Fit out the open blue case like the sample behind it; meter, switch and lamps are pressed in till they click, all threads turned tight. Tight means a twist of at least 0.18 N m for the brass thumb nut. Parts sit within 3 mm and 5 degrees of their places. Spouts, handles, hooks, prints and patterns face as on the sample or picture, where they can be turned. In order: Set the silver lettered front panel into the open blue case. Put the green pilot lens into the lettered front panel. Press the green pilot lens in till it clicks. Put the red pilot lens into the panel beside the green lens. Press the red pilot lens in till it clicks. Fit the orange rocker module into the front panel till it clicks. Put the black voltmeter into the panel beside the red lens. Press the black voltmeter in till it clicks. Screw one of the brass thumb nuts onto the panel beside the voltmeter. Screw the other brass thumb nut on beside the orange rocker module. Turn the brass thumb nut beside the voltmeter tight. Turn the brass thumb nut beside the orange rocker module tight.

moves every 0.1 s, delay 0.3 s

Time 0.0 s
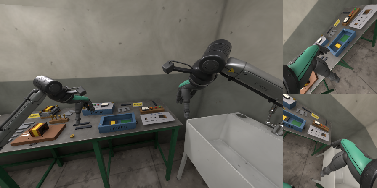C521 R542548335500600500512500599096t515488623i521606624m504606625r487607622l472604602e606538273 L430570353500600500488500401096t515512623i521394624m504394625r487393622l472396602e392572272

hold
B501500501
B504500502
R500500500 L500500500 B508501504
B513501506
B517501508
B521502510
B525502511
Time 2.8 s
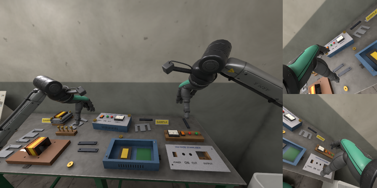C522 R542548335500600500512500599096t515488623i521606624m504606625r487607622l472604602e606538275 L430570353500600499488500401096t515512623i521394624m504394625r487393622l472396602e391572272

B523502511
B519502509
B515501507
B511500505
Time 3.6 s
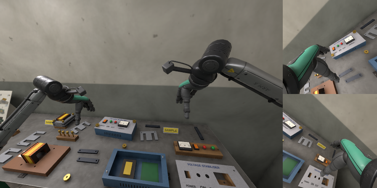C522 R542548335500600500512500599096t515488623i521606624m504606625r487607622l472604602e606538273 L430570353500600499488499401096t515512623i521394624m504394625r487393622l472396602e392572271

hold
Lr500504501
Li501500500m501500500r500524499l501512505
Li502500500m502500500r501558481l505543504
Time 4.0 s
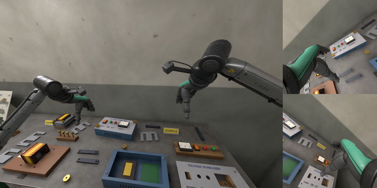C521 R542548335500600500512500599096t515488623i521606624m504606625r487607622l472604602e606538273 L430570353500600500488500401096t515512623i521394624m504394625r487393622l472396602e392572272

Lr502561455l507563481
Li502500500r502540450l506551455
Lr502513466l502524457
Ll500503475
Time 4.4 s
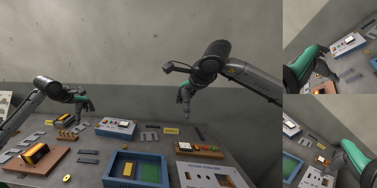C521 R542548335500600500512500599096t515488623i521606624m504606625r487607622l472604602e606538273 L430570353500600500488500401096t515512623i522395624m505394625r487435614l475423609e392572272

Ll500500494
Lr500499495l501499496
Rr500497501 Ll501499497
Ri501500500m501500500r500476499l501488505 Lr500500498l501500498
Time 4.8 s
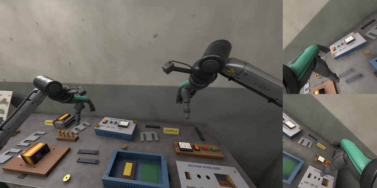C521 R542548335500600500512500599096t515488623i521606624m504606625r487607622l472604602e606538273 L430570353500600500488500401096t515512623i524395624m506394625r490461571l478462563e392572272

Ri502500500m502500500r501442481l504457504 Lr500500499l500500499
Rr502439455l507437481
Ri502500500r503460449l506449455
Rr502488463l503476457
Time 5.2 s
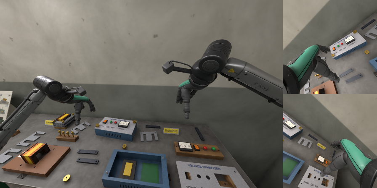C521 R542548335500600500512500599096t515488623i522605624m504606625r487592622l473598605e606538273 L430570353500600500488500401096t515512623i524395624m506394625r490460567l479461560e392572272

Rl500498474
Rl500501492
R501501499500501500500t500503501i500493501m500496500r500500498l501500496 L502500499500501500500t500496501i500507501m500504500
R506504497500503500500t500509501i500488501m500491500 L508502497500503500500t500491501i500512501m500509500
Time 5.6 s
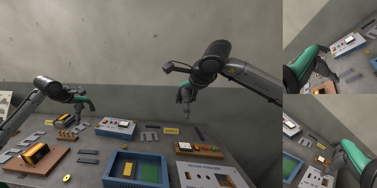C521 R542548335500600500512500599096t515488623i524605624m506606625r490540570l479538565e606538273 L430570353500600500488500401096t515512623i524395624m506394625r490460566l479461559e392572272

R513509494499507501500t500511501i500486501m500488500 L518504494501506499500t500489501i500514501m500512500
R521515491498512502500t500511500i500488500m500488500r500500499 L531507489502510499500t500487500i500512500m500512500
R528520488497516502500t500511500i500489500m500488500 L541509486502514499500t500488500i500511500m500512500
R532523486497518502500t500513500i500489500m500488500e519505478 L548511483502517498500t500488500i500504500m500512500
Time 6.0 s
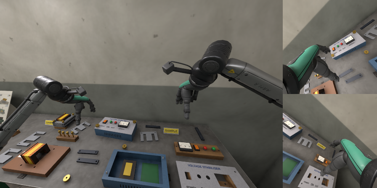C521 R544549334500600500515500599090t515493624i524596626m506600625r490540567l479539560e608539271 L432571353500600500485500401089t515506624i524404626m506400625r490460566l479461559e392573271

R534524485497519502500t500514500i500489500m501488500e520499474 L550511483502518498500t500493500i500504500m500505500
R535524485497520503500t500512500i500488500m501488500 L551512482502518498500t500495500i500503500m500505500
R535524485497520503500t500511500i500493500m500488500 L551512482502518498500t500494500i500504500r500500499
R535526485497520502500t500509500i500494500m500495500 L552513482502518497500t500501500i500501500m500501500
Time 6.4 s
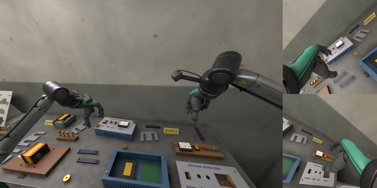C521 R555557329496600497536504593061t515508624i524582626m506585625r490540566l479539560e615541263 L449575347503600502466503406062t515492624i524415626m506415625r490460566l479461559e395578272

R534525485497520502500t500502500m500495500 L552512483502518497500t500501500m500501500
R534524485497520502500t500503500m500497500 L551512483502518498500t500502500
R534524484497520502500t500501500i500498500m500498500 L551511483502518498500
R535525484497520502500t501510498i499494498m500495498r500501498l500501499 L551512483502518498500
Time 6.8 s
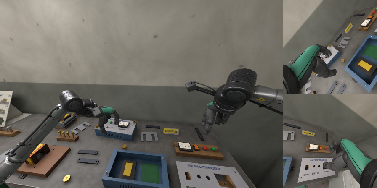C521 R570569323491599495563510577036t515521624i524571626m506574625r490540566l479539560e622544252 L472581339507600504441508420056t515489624i524418626m506417625r490460566l479461559e401583274

R535525484497520502500t500502500i500499500m500499500r500501500l500501500 L552512482502518497500
R535525485497520502500i500501500 L552512482502518497500
R534525485497519502500r500500501l500500501 L551512483502518498500
R534525485497519502500 L551512483502518498500
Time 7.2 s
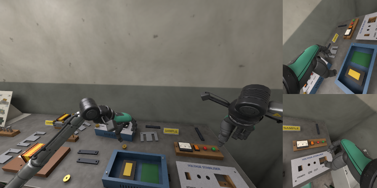C521 R582578317486599494580514559028t516525624i523567625m506569624r490540565l479539559e626545241 L490585332510599505425511435057t515489624i524418626m506418625r490460566l479461559e410588278

R535524484497520502500 L551512483503517497500
R534524484497520502500 L551512482502518497500
R532525485498519502500 L551512483502518497500
R527527488498518502500 L552512483502518498500e535507507
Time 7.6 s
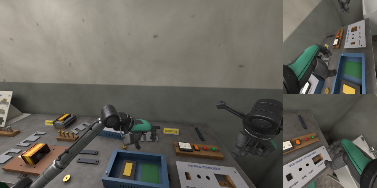C521 R596588311482598495592519534031t515524624i524570625m506570625r490541566l479539560e628545232 L512590325514599504411514456057t515489624i524418626m506418625r490460566l479461559e421591281

R520527491498517502500 L551513483503517498500
R513528494497516502500 L547515484503517497500
R507526497498514501500 L539519487502517497500
R502522499499511501500 L528524491502516498500
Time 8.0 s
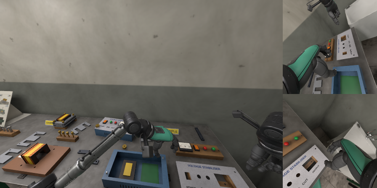C521 R608599306477597497597523508031t515523624i524570625m506570625r490541566l479539560e629545226 L533594318518598504404518480057t515489624i524417626m506418625r490460566l479461559e435593285

R500516500499507501500 L517527494502514498500e505499501
R500508500 L508525497501510498500e496497503
R500502500500501500500 L501519500501507498500e494498502
L499510500
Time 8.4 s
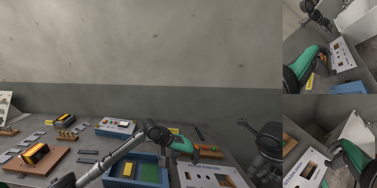C521 R610608305474597499596525490031t515523624i524570625m506570625r490541566l479539560e628547228 L547603312521598502402521504057t515489624i524417626m506418625r490460566l479461559e443593285

hold
hold
hold
hold
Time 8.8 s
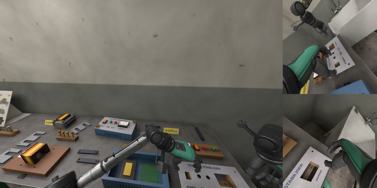C521 R611610305474597499596526488031t515523624i524570625m506570625r490541566l479539560e628547228 L548609312523597501403523512057t515489624i524417626m506418625r490460566l479461559e441593285

R499507501 L500508501
R498515503 L501516501
R497523505 L501525500499500501500r500500501
R497526506 L501527500
R498524504 L501526500
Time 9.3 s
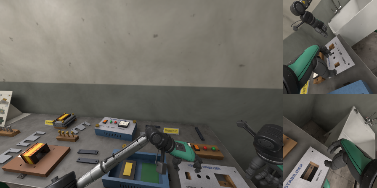C521 R610612305474597499596526488031t515523624i524570625m506570625r490541566l479539560e628548229 L549612312523597501403523512057t515489624i524417626m506418625r490460566l479461559e441594285

R498519501 L501521500
R498512500500501499500 L502514500
R496509500 L504510499
R493504501 L507505499
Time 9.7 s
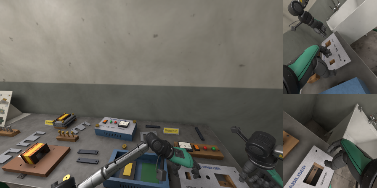C521 R609622307474597499596526488031t515523624i524570625m506570625r490541566l479539560e627551232 L549622312522597501403522512057t515489624i524417626m506418625r490460566l479461559e441596282

R492502501 L508502499
hold
L502500499t500498500m501499500
Lt500497500m501500500
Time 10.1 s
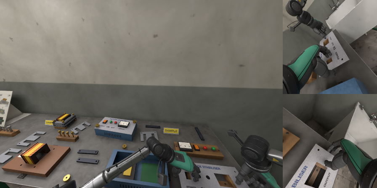C521 R608624307475597499596525488032t515524624i524571625m506571626r490541566l479539560e627552233 L551625312523597501403522512057t515490624i524417626m506418625r490460566l479461559e443596282

Ri500497500m500497499 Lt500493500i500503500m500503500r500499499
Rt500499500 Lt500488499i500505499m500505499r500500497l500500497
R498497500m500496498 L500497500t501484499i499507499m500507499l501500497
R498491500i499496499m499496499 L500492500t501485499m500505499r500500497
R498482501m499495499 L501482500t500490500i500502500m500501500r500500497l501499497
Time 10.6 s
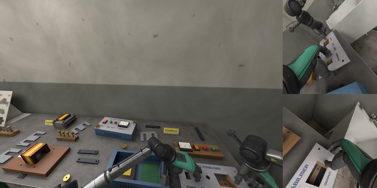C521 R607624307475597499596525487033t515524624i524572626m507572626r490541566l479539560e627552233 L552625312523597501403522512058t515492624i524419625m506420625r490460565l479461559e443596282

R497472501m499494499 L501472499t500493500i500499501m500499501r500500497
R496466500i500495499 L500465499t500495500i500498501m500498501r500500497
R494463501m500493498 L499462499t500496500m500497501r500499498l500499498
R485467503500499501500i500495499e500493505 L489466501t500497500i500498500l500500499
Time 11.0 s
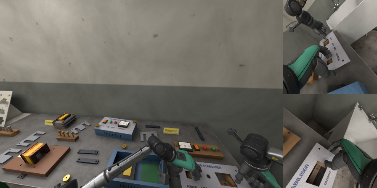C521 R607618307475597499596525487034t515523624i524572626m506573626r490541566l479539560e627551233 L551619312523597501403522512052t515490624i523422625m506423624r490460561l479460555e443595283

R470475506m500493498e497499516 L474475505r500499501l500500501
R456486509t500501500i499495499e493506527 L459485508t500496500i501498500m500499500l500501502
R448494511e489510535 L451493509t500494500r500500502l500501503
R446498511t500502500m500494498 L448497510t500490500i500501500m500501500l500500501
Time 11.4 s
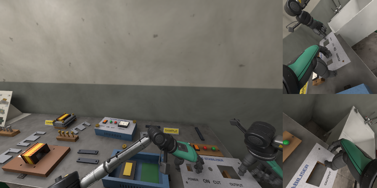C521 R604607308475597499596525488034t515522624i524571625m506571625r490541566l479539560e627549235 L548608313522597501403522512057t515493624i523420626m506420625r490459560l479459553e440592286

R445499510i500495499e483508540 L448499509t501485499i500504499m500504499r499499499l500499499
R445500510t500503500e481500541 L449499509t501481499i499506500m500506499r499500497l501499498
R445499511e479492542 L449499509m500504499l501499498
R445499511e475486543 L449498509t500487499i500502500m500501500r500499497l500499498
